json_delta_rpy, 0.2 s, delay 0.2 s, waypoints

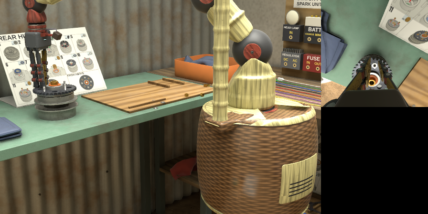R 565 519 960, -1 0 -100, 59 -81 0, 24. Base. Camera -975 1071 1306, 79 -55 -27, -57 -82 -1

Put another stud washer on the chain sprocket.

{"arm": {"position": {"x": -0.7, "y": -1.2, "z": 17.0}, "rotation": {"roll": 0.6, "pitch": -0.5, "yaw": 0.0}}, "base": {"forward": 0.2, "left": 0.0, "turn_left": 0.0}}
